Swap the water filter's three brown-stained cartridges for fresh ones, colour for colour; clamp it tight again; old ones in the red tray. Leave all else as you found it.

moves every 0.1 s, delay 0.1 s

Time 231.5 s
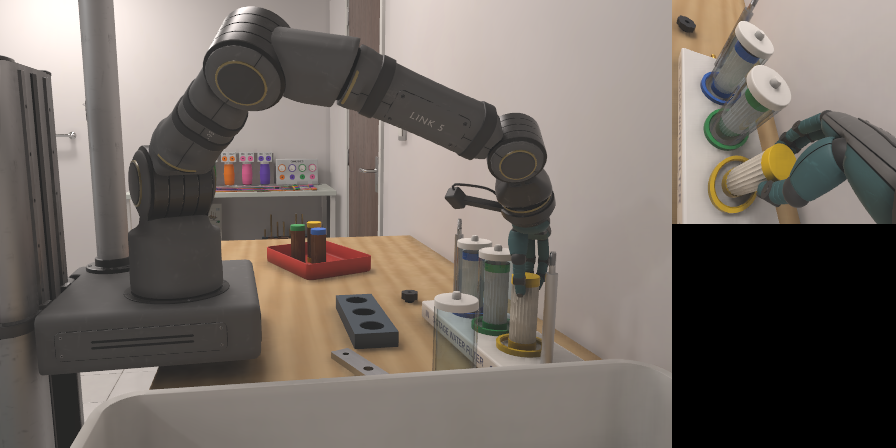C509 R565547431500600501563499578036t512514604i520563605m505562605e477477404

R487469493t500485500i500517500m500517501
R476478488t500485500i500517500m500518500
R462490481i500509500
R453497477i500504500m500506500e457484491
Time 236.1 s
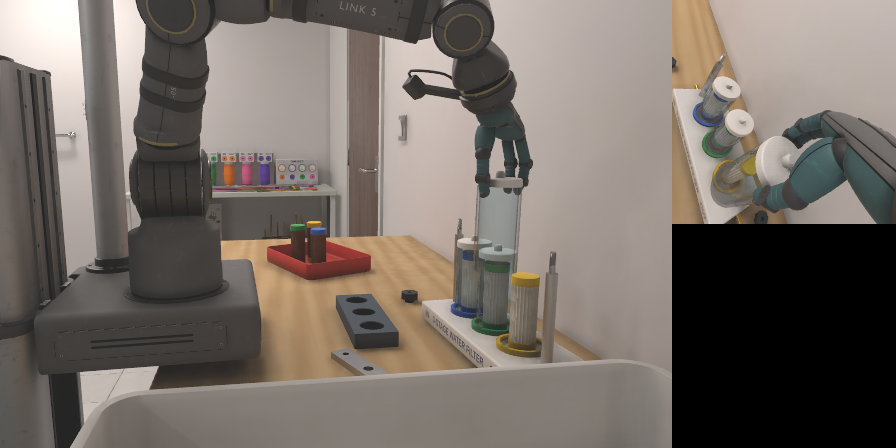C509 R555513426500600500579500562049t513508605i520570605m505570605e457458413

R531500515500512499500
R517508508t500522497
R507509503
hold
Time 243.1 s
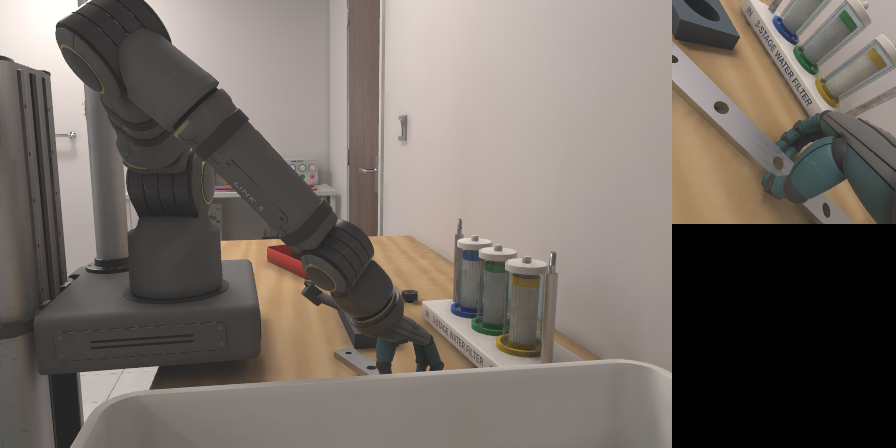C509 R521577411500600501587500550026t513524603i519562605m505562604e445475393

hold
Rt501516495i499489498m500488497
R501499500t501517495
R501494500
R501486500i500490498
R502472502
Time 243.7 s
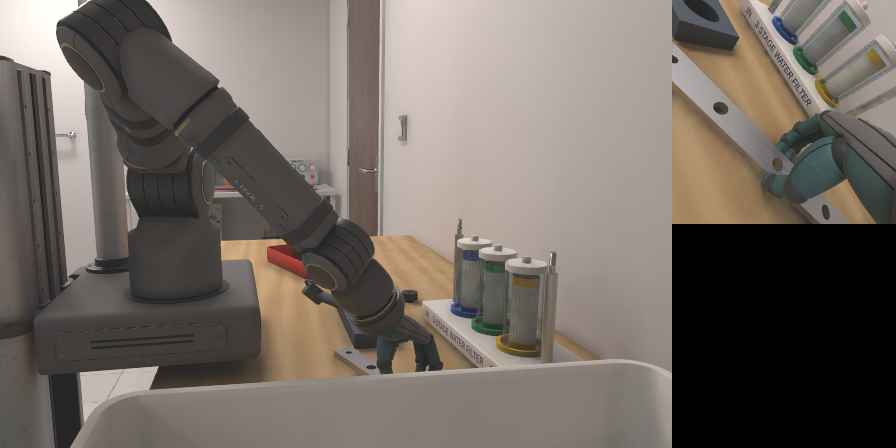C509 R521576410500600501587500550025t513523604i519560605m505560604e445474393

R505458505500501500500
R510448511500502500500
R516444517500504500500t502519494i499491498
R524446524500506500500
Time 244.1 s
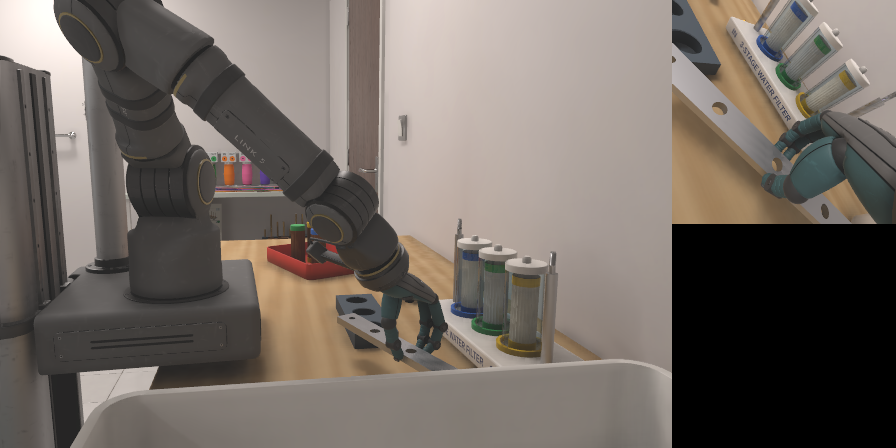C509 R523561413500600500588500548025t513523604i520560605m505560605e441467399

R530451530500507500500
R536458535500508500500
R538462538500508500500
R540464539500509499500
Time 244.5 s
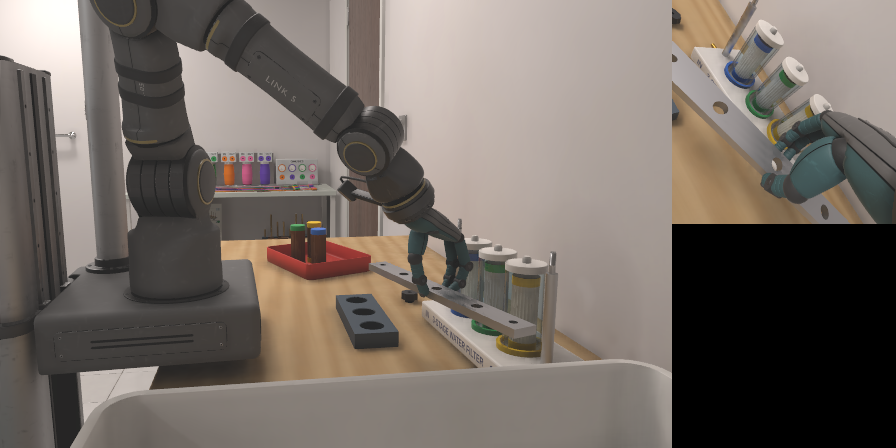C509 R534545423499600500591501541025t514523604i520560605m505560605e444457413

R540465539500509499500
R540465539500510499500
R539465539500509500500
R538466538500509500500
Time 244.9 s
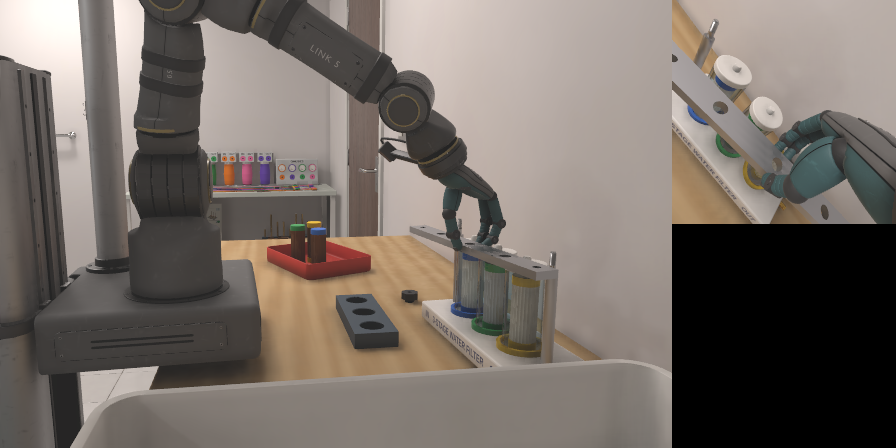C509 R548533436500600500595500530025t514523604i520560605m505560605e452452426

R535470535501508500500
R529484529501507499500
R522498522500505499500
R513510513500503499500
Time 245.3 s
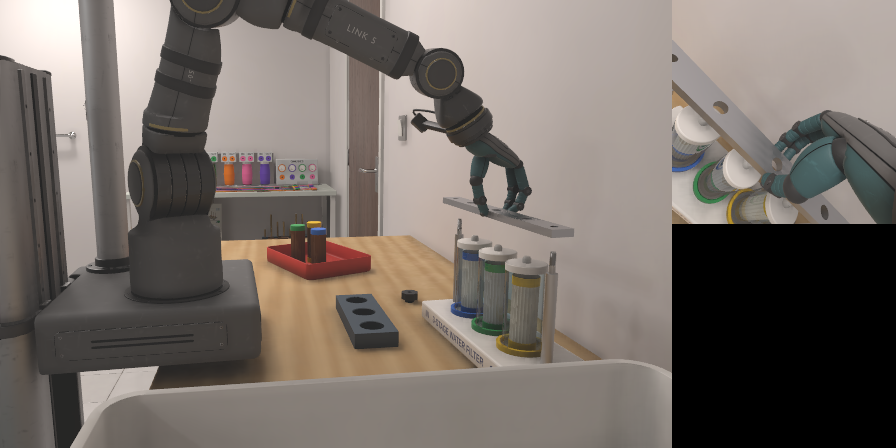C509 R559524448500600500598500521025t514523604i520560605m505560605e460452433

R506513506
R501510501
R500505500
hold
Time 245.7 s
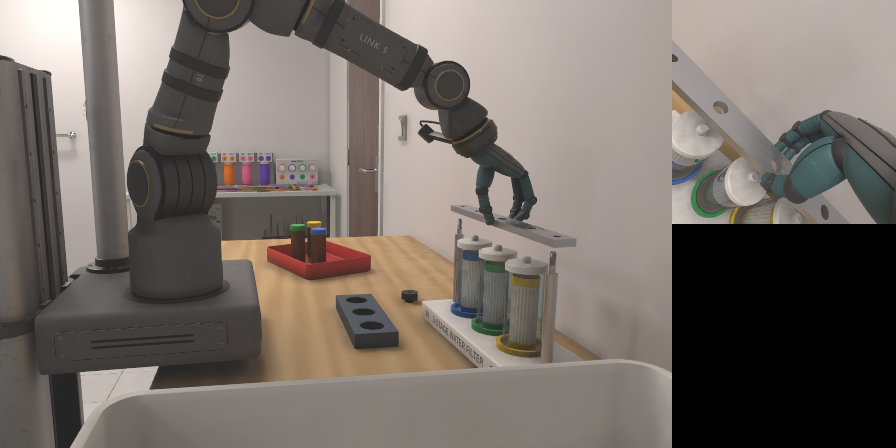C509 R562528450500600500598500519025t514523604i520560605m505560605e464453433

hold
hold
R498502499499500500500
R497504498
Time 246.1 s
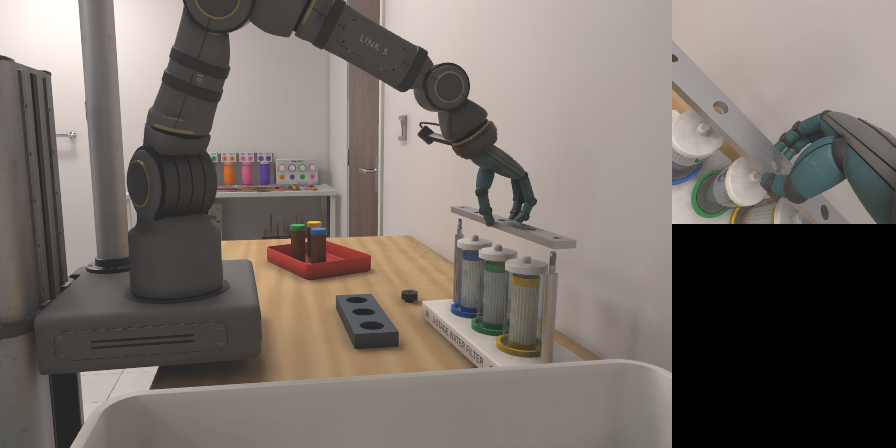C509 R562528450500600500598500519025t514523604i520560605m505560604e464453433

R497504498499499500500
hold
hold
R500499500
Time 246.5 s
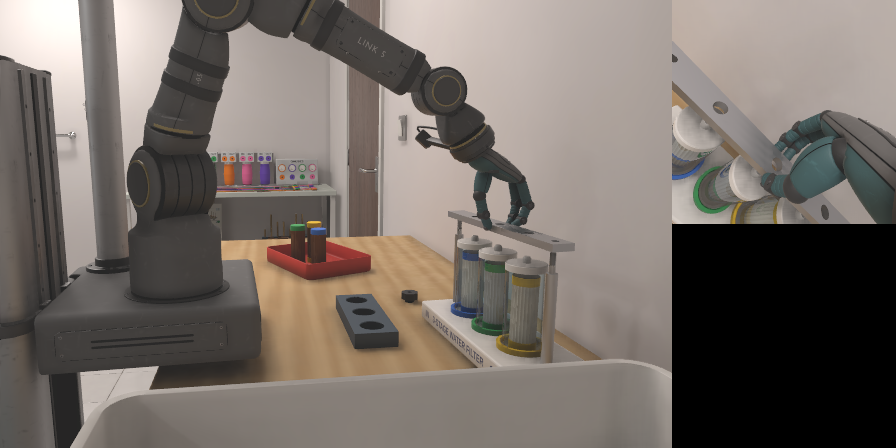C509 R561530450500600499598500520025t514523604i520560605m505560605e464453433

hold
hold
hold
R500499500
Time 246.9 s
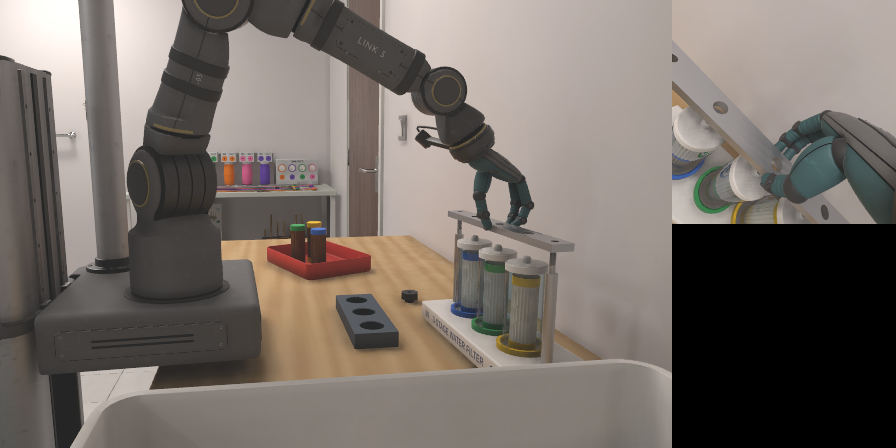C509 R561530450500600499598500520025t514523604i520560605m505560604e464453433

R500501500
R500504500
R500506500
R500506500
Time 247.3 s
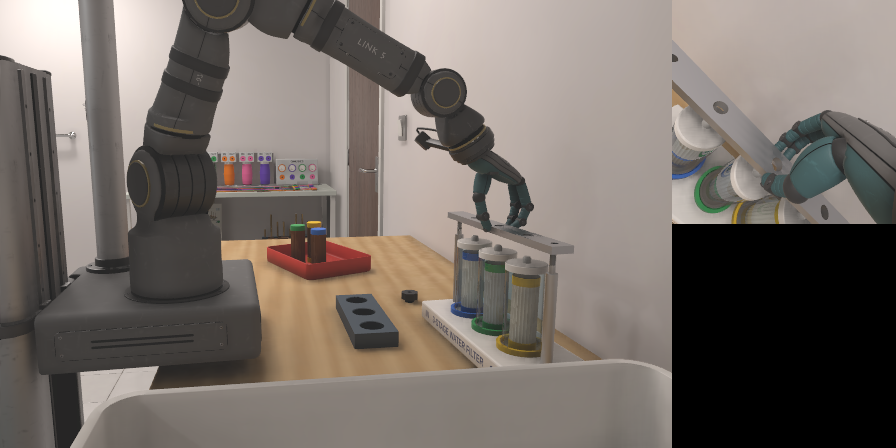C509 R561531450500600499598500520025t514523604i520560605m505560604e464453433

R500504500
hold
hold
hold
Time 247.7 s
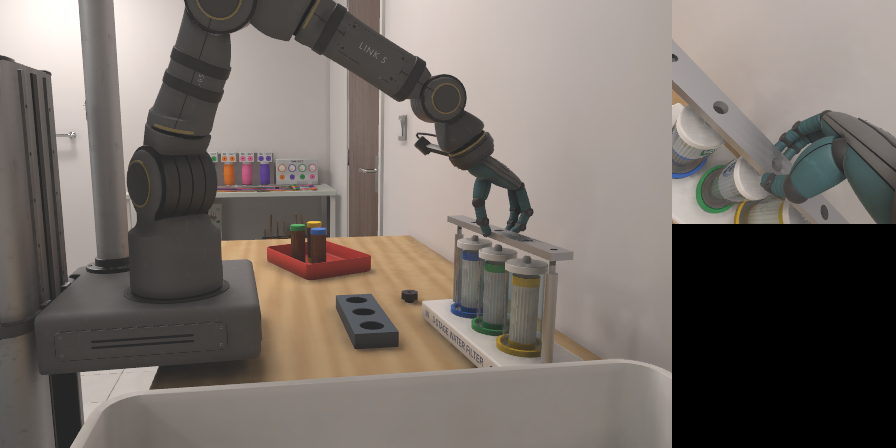C509 R561532450500600499598500520025t514523604i520560605m505560604e464453432

hold
hold
hold
R500499499
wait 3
R501504500
R501510500
R500514500
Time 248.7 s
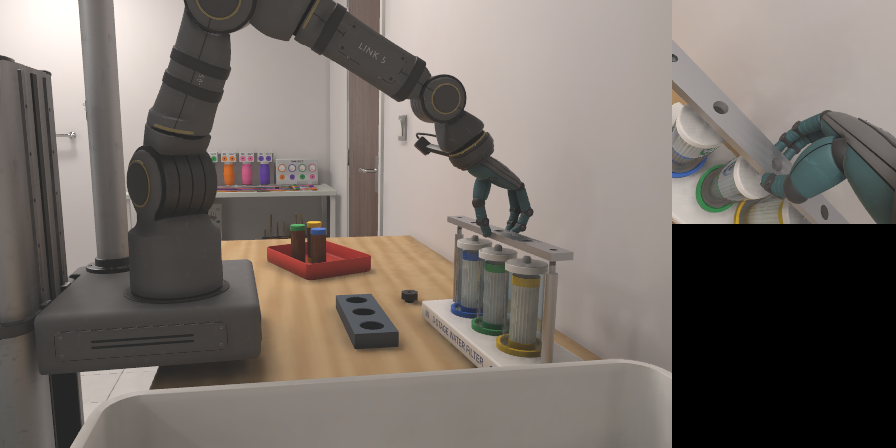C509 R561532450500600499598500520025t514523604i520560605m505560604e465453432

R500514500
R500509500
hold
hold
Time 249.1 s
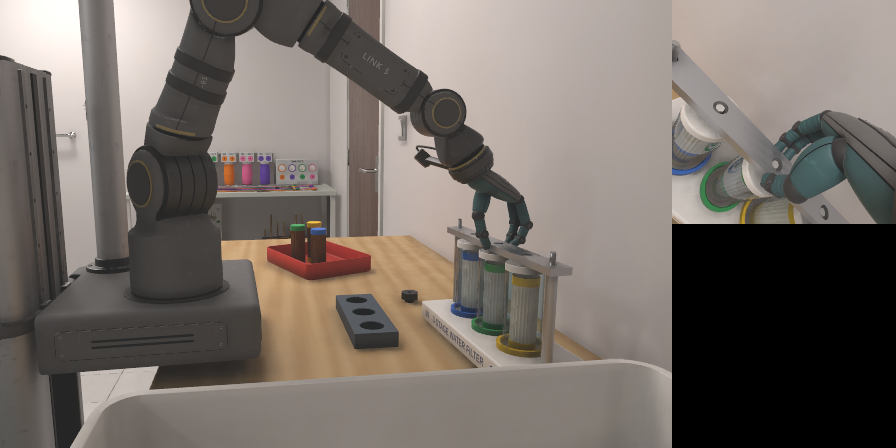C509 R561537450500600499598500520025t514523604i520560605m505560604e467454432

hold
R500501500t500510497i500496499m500495498
Rt500499500i500499500m500499500
Ri500501500m500501500
R500499500500499500500t500499500i500502500m500502500
R500494500t500499500i500503500m500502500
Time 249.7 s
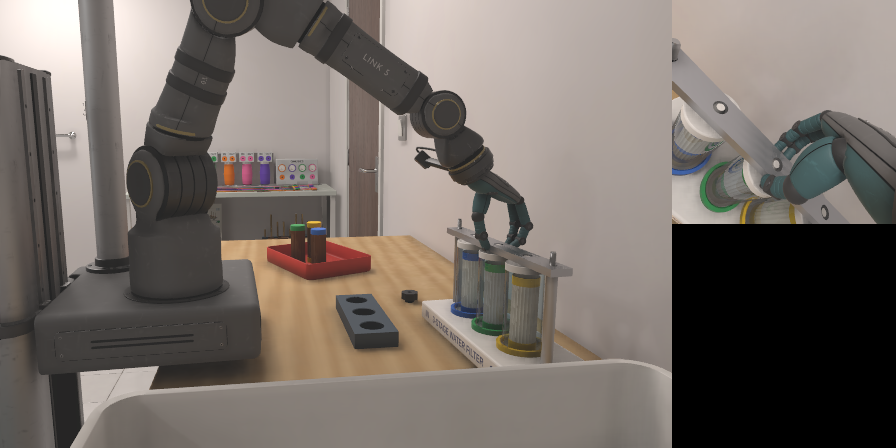C509 R561537450500600499598500520028t514521604i520561605m505561605e467454432

R500487500t500498500i500503500m500503500
R501475505t500489500i500508500m500508500
R501467513t500485500i500512500m500512500
R501471529500501500500i500508500m500509500
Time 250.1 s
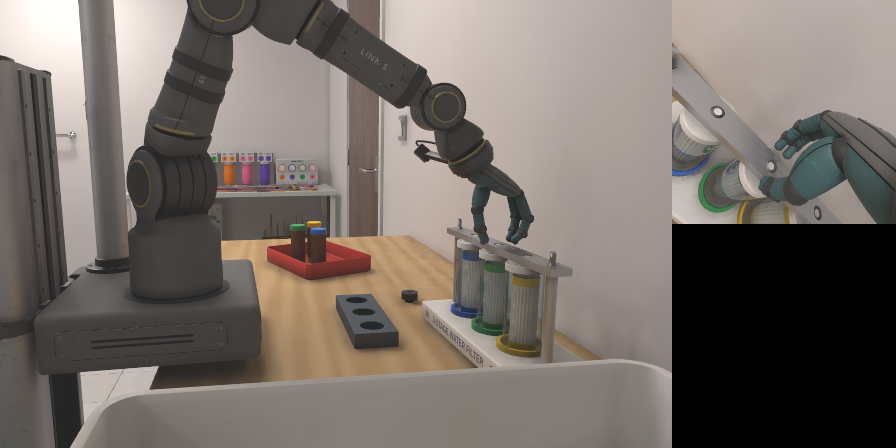C509 R560534450500600499598500521036t513517604i520566605m505565605e465454432

R500481544t499493500
R499493556
R498501563501501500500
R493505565
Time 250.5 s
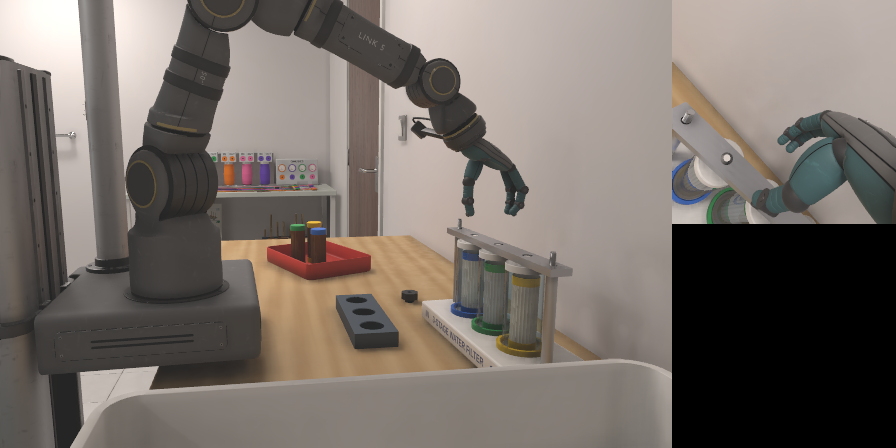C509 R561526464500600499598500520056t513505604i520574605m505574605e464452438

R487506565
R479506562e502500518
R472506559501501500500e498499517
R465508555
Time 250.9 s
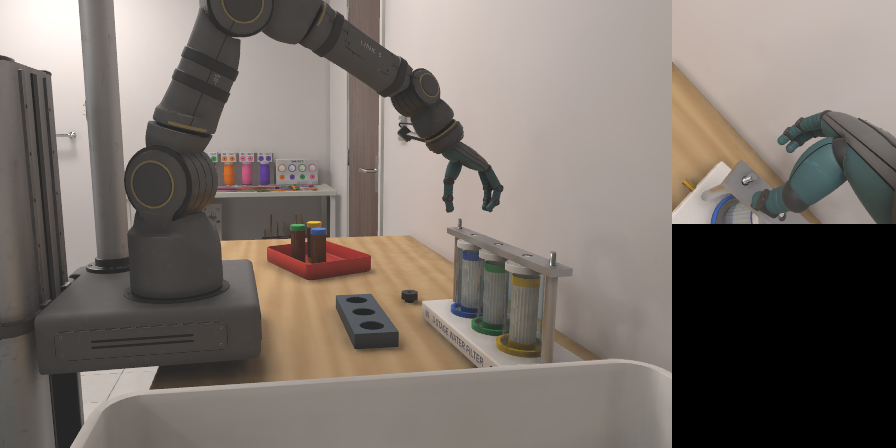C509 R557528486500600500598500519057t512505604i520574605m505574605e466453445

R461511551
R462523545
R467535538500501500500
R477549526
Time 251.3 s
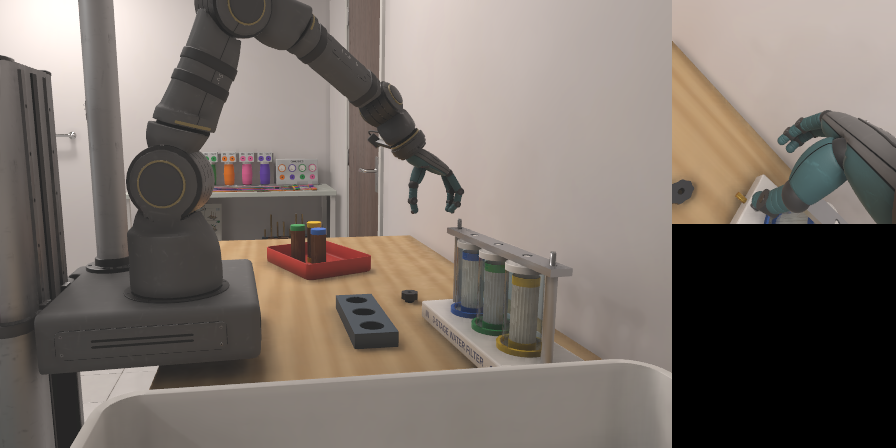C509 R544532505501600500598499518057t512505604i520574605m505574605e464452451

R486558516
R494560506
R498556502
R499543500e521515513
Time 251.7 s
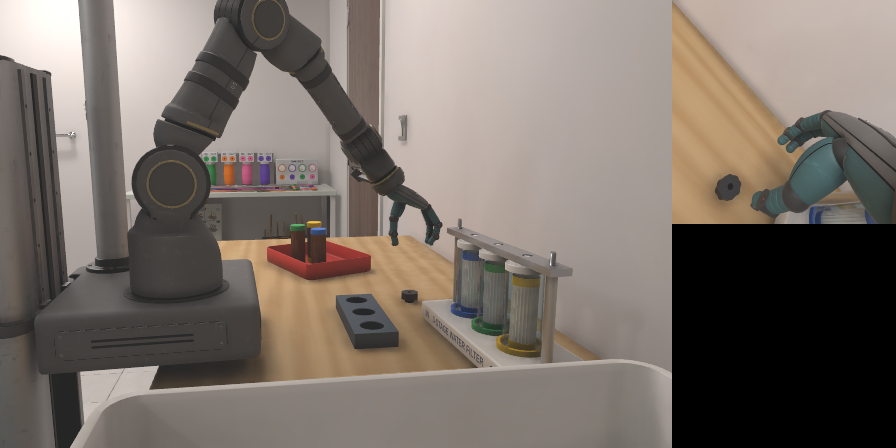C509 R538551513500600500598500518057t512505604i520574605m505574605e471456458

R500529499e515512508
R500514499
hold
hold
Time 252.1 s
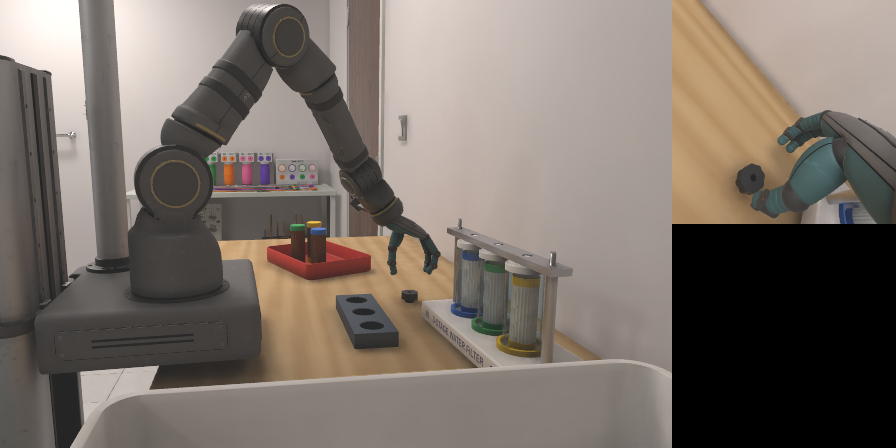C509 R538563513500600500598500518057t512505604i520574605m505574605e477461462

hold
R501505499t500505500i500497500m500497500
R501511499t500507500i500494500m500495500
R501521499
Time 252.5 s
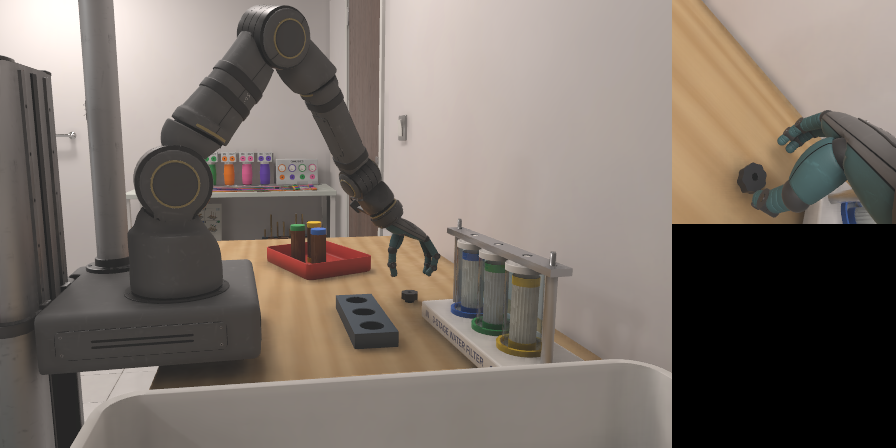C509 R537564513500600500598500518053t513507604i520572605m505573605e477461462

R501528499i500496500m500495500
R501528499t500504500m500499500
R501521499t501511500i500495500m500496500
R500511499t500502500i500499500m500499500
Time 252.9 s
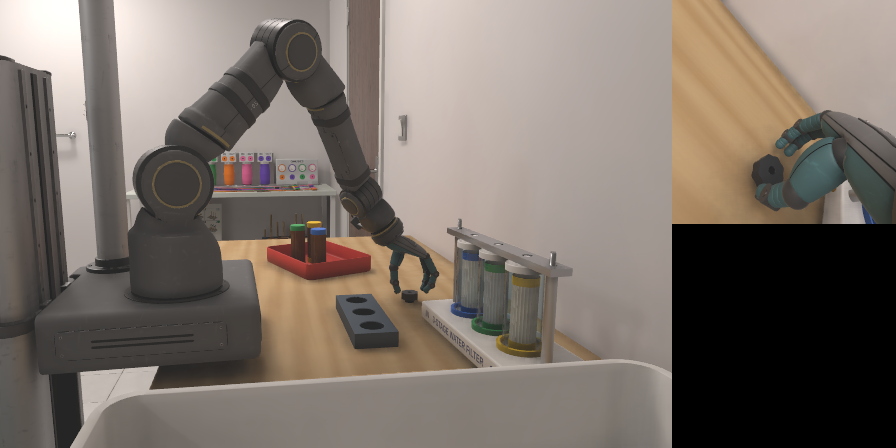C509 R538573512500600500598500518042t513513604i520567605m505568605e481465465

Rt500497500m500499500
R500501499
hold
hold
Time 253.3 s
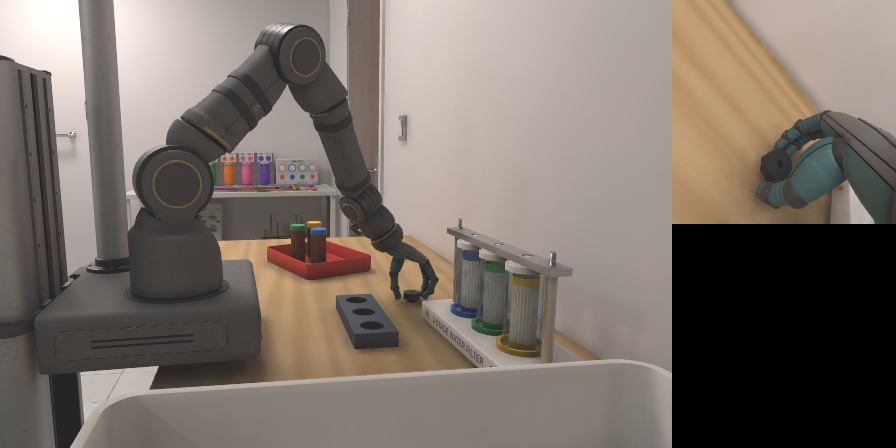C509 R538575512500600500598500518041t513513604i520566605m505567605e483467466

Rt500503500i500497500m500498500
Rt500509500i500492500m500492500
Rt500511500i500489500m500489500
Rt500502500i500499500m500499500
Rt501506499i499499499m500499499
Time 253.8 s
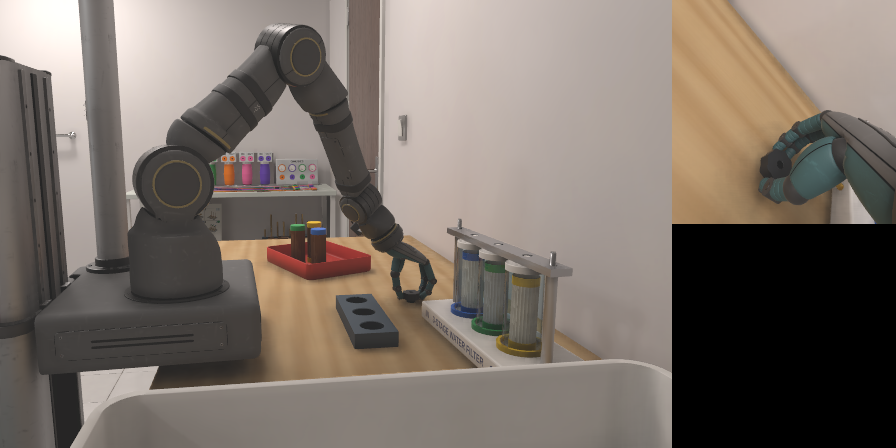C509 R538575512500600500598499518029t513518605i520559606m505560605e483467466

Rt501513497i499496499m500497498
Rt501515496i499493498m500494498
Rt501515496i499491498m500493498
R500498499t501514497m500492498
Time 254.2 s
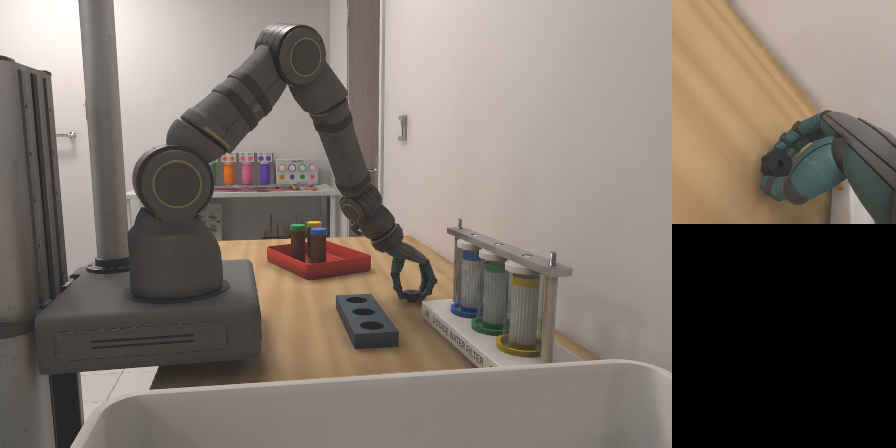C509 R538575512500600500598500518028t513521604i520560605m505561605e483467466

R500493499
R500485499
R500470500
R501455499
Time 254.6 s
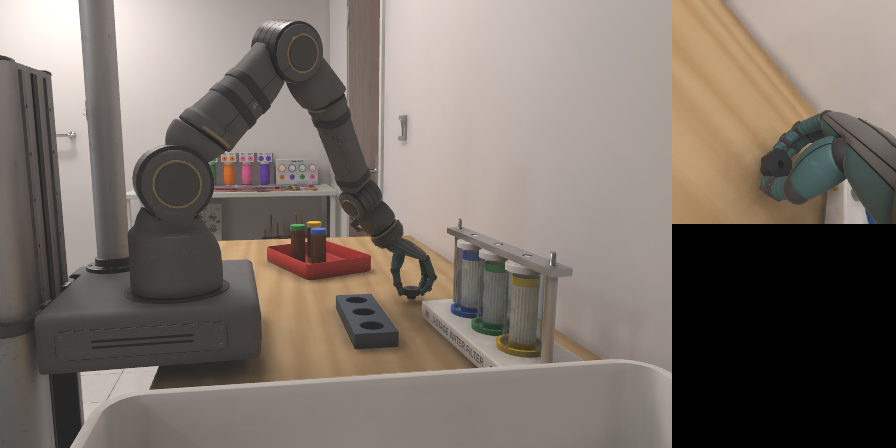C509 R538572512500600500598500517027t513520604i520560605m505560605e482466466

R502442497
R504436493500501501500
R509436486500502501500
R514439478500504501500
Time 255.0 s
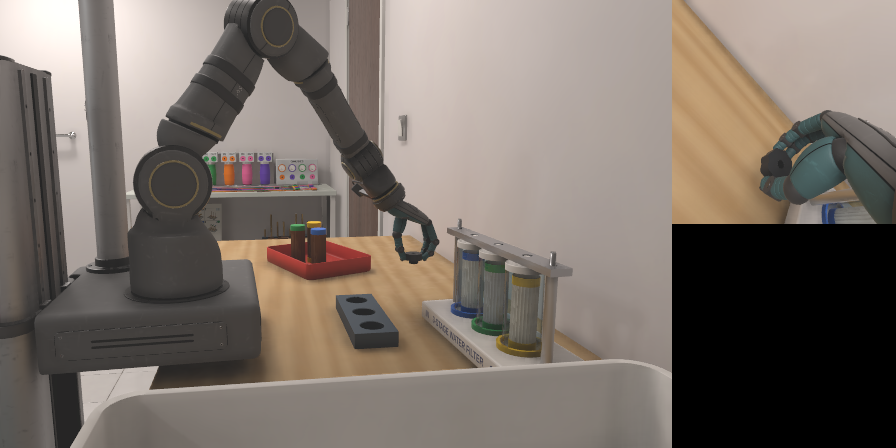C509 R539552511500600500599500517027t513520604i520559605m505560605e473458460

R520445468500506500500
R524452461500507500500
R527458456500508500500
R528464454500508500500
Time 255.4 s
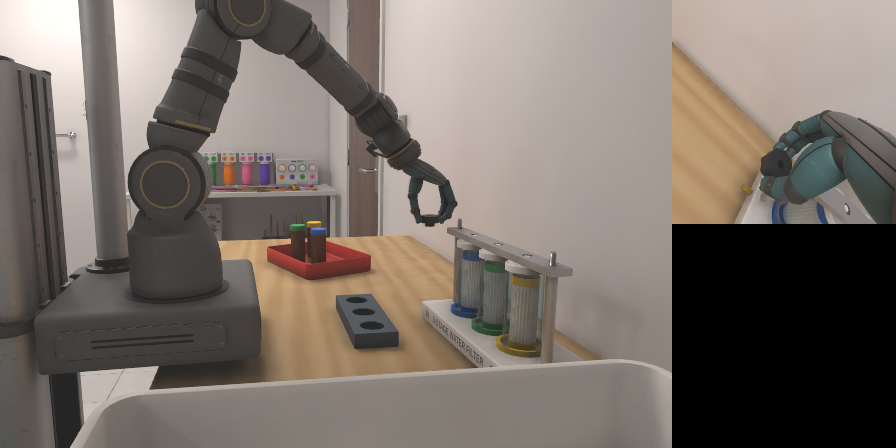C509 R545534500500600501600500510027t513520604i520559605m505560605e464452452

R526472459500507500500
R521480466499506500500
R514494478
R508504488
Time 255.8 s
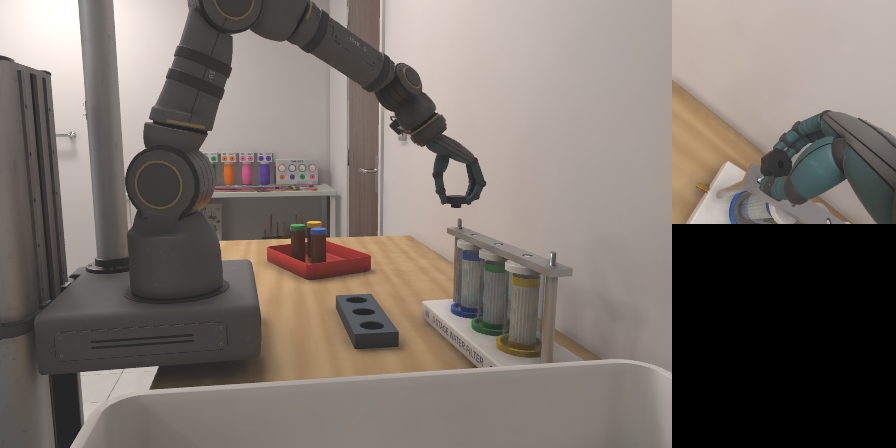C509 R554524487500600500600500502027t513520604i520559605m505560605e462451449

R503507495500501500500
hold
hold
hold
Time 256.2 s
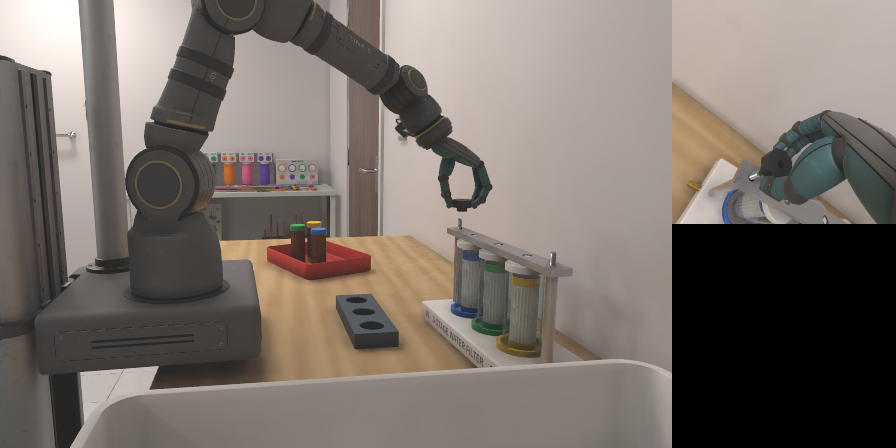C509 R555526485500600500600500500027t513520604i520559605m505560605e463451448

R500500500
R499502500
R498504500
R498506500
R499506500
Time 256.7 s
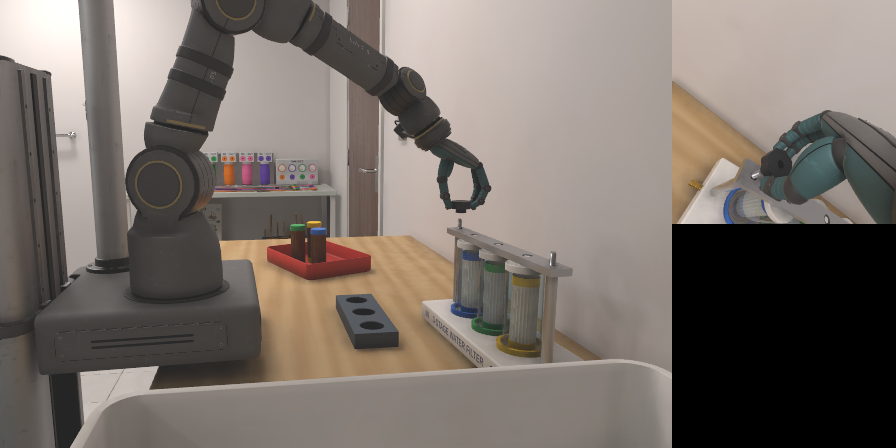C509 R554527485500600500600500500027t513520604i520559605m505560605e463451448

R500507499
R500507499
R500507499
R500506500
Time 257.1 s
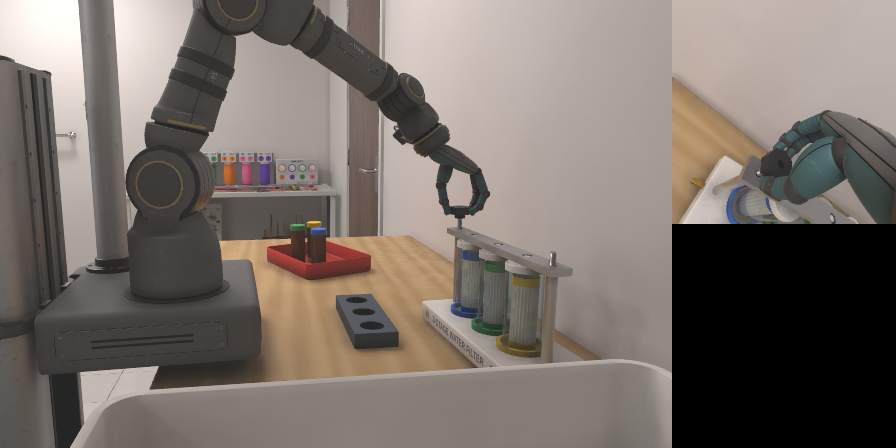C509 R554529485500600500600500500027t513520604i520559605m505560605e463452448

R500507499
R500507499
R500507499
R501507500
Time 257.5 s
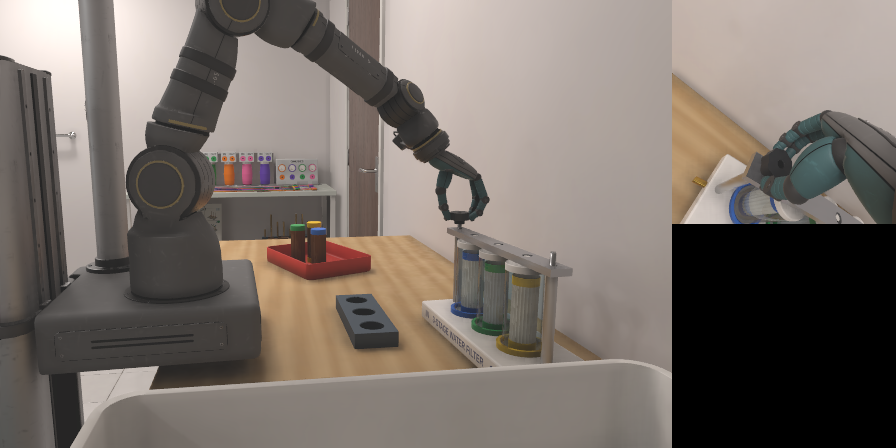C509 R554532485500600500600500500027t513520604i520560605m505560605e464452449

R501505500
R500503499
R500499499
hold
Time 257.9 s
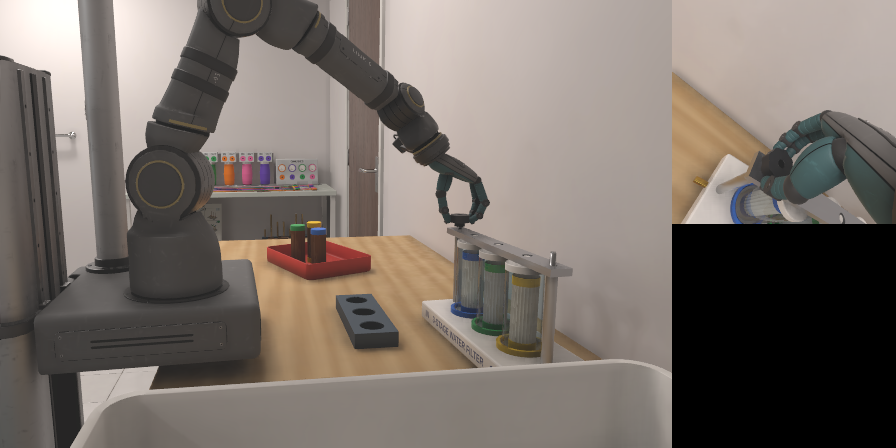C509 R554533485501600500600499500027t513520604i520560605m505560605e465452449

hold
R500500499
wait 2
R500500499500504501500
R500500500500509501500
R500500500500520501500
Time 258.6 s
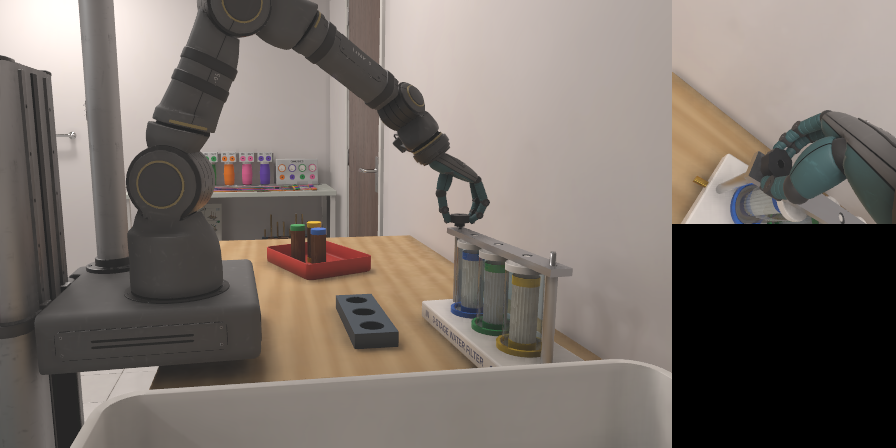C509 R554532485500600500600500499027t513520604i520560605m505560605e465452449

R500500500500531500500i499493499m499494499
R501500500500544500500
R501500500500552500500
R502501501499557500500
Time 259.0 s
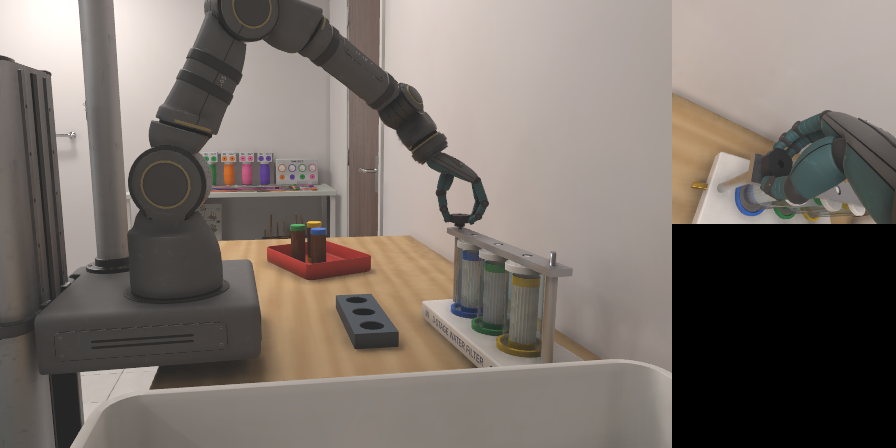C509 R554532485499600501594501467027t512521604i520560605m505561605e468454453

R502501501499559500500
R502501500499559500500
R501501500500559500500
R502501500500559500500t504513497
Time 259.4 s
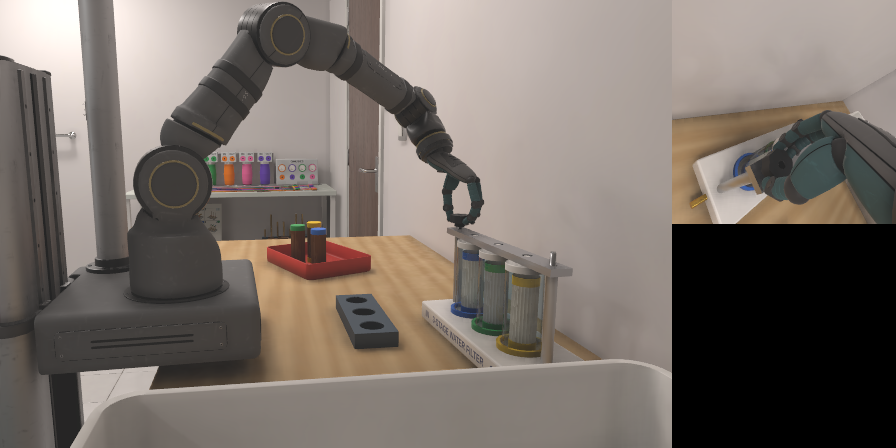C509 R554532485499600500551501414027t511520604i520559605m504561605e479462462

R502501500500556500500
R501501501500539500500
R501501501500520500500
hold
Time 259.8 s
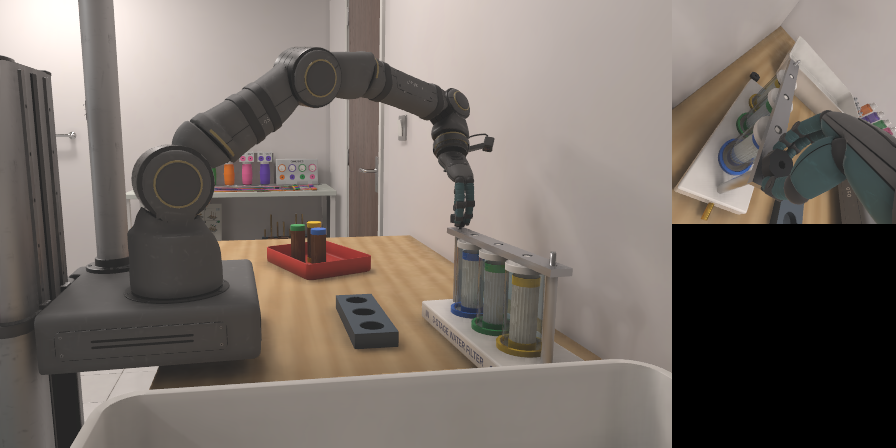C509 R555533485500600500488500401027t511521604i520560605m504561605e490476470

hold
hold
R500500500500500500500
hold
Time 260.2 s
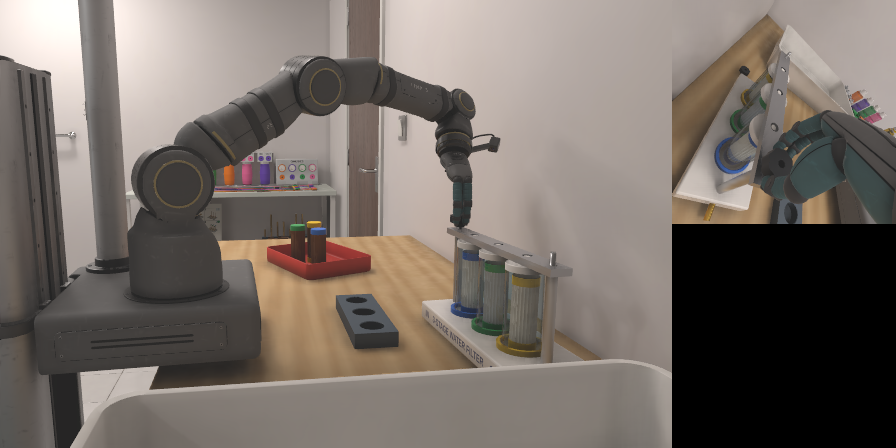C509 R555533485500600499482499402027t512521604i520560605m504561605e491478470

hold
R501500500
R500500499500500500500
hold
hold
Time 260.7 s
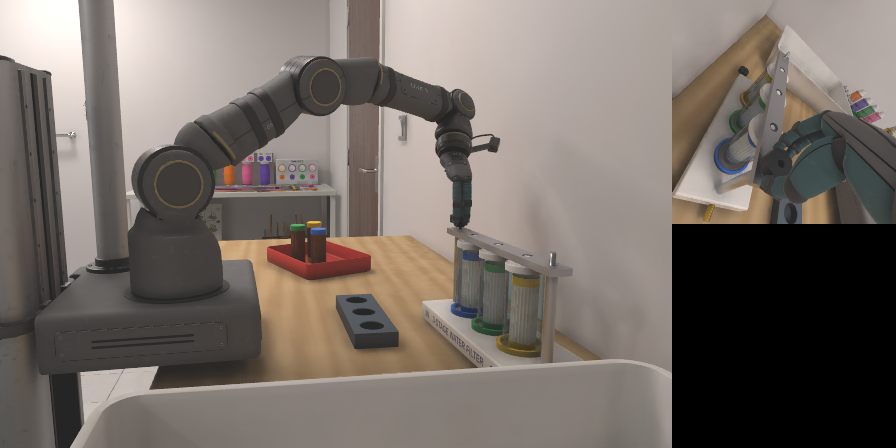C509 R555532485500600499482499402027t513521604i520560605m504561605e491478470

hold
hold
R501500500501497500500t501506499i500496499m500497499
R502500501502494501500t500499500i500501500m500501500
R501500501502486501500
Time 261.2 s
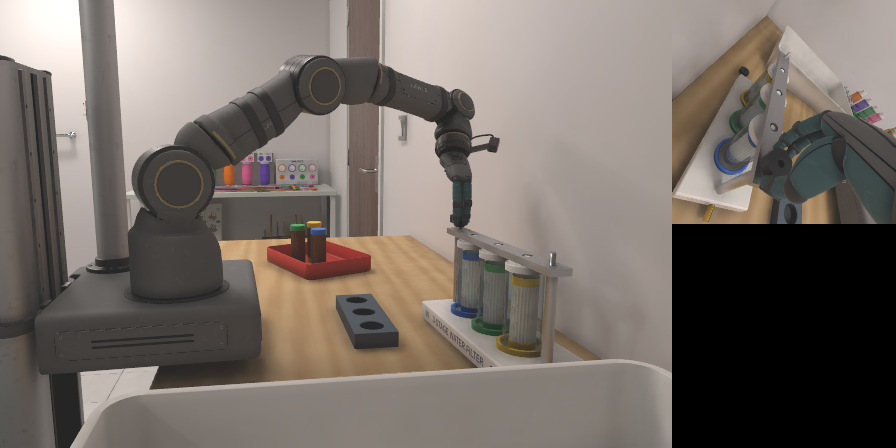C509 R555532485500600499484499401028t513520604i520561605m504561605e490478470

R501500501501476500500t500498500i500501500m500501500
R500500500500460500500t500497500i500501500m500501500
R499500500500445500500t500497500i500502500m500502500
R498499499501436500500m500502500
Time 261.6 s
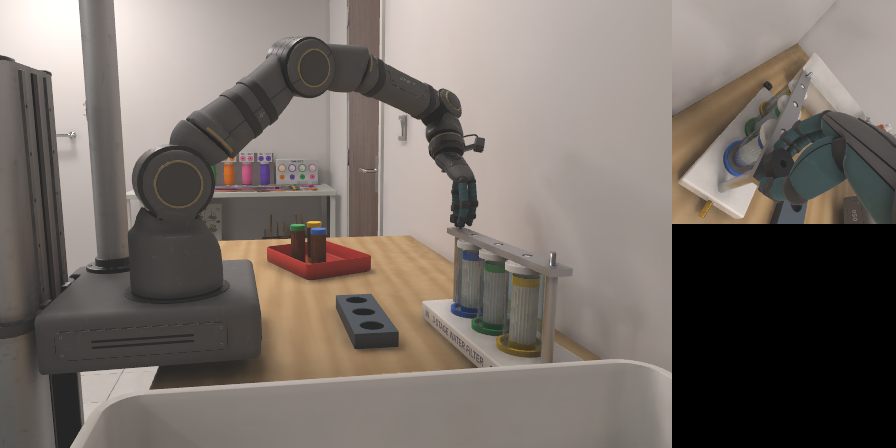C509 R555533486499600500517500401033t513518604i520563606m504564606e486471468

R498499499501433500500
R498499499501432500500t500498500m501500500
R498499499500433500500m501499500
R498499499501436500500
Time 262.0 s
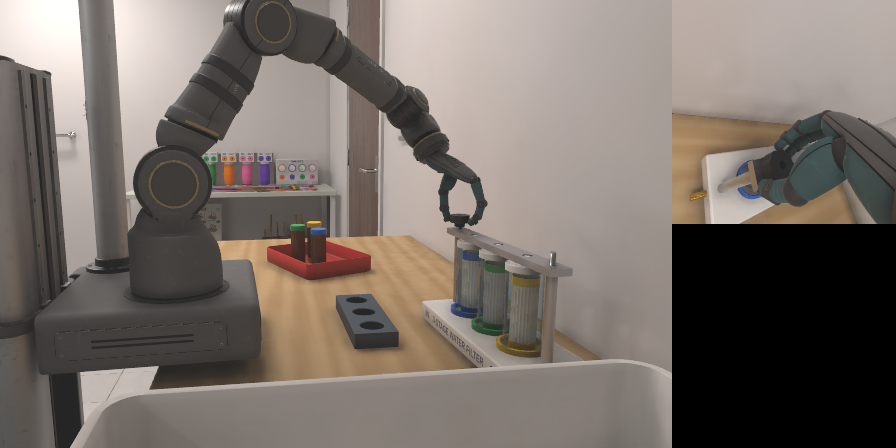C509 R554533486499600500583501444036t513516604i520564606m505565606e473457458

R498500498501439500500t500499500
R500500498501443500500
R501500498501446499500e503500468
R502500499501448499500
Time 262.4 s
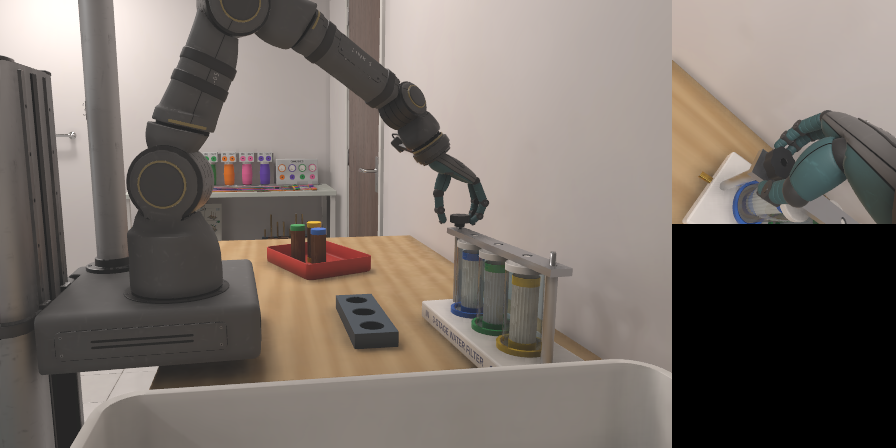C509 R553533485498600500599502514037t513515604i520565606m505565606e464452449

R502500499501444500500m500498499
R502498499501438500500m500499499
R503496499502433500500
R503495498503432499500
